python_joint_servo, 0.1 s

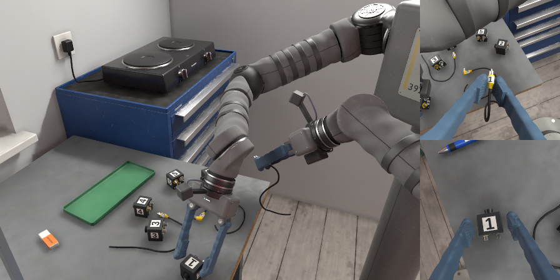R joints 63 28 -74 86 -152 77 14, 677 -89 44, 46 19 -87, 37 -93 0, 57. L joints 67 19 -79 118 -153 74 -7, 450 -158 174, 32 -66 -68, -95 -19 -26, 9. Camera 885 348 628, -43 -75 -51, -87 50 -1
right.servo_j([1.103, 0.492, -1.298, 1.494, -2.654, 1.347, 0.245])
right.gripper.move(0.057)
left.servo_j([1.161, 0.338, -1.373, 2.067, -2.678, 1.286, -0.129])
left.gripper.move(0.009)

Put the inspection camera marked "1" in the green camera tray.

right.servo_j([1.085, 0.481, -1.299, 1.470, -2.662, 1.321, 0.248])
left.servo_j([1.161, 0.339, -1.373, 2.067, -2.677, 1.285, -0.129])
left.gripper.move(0.000)
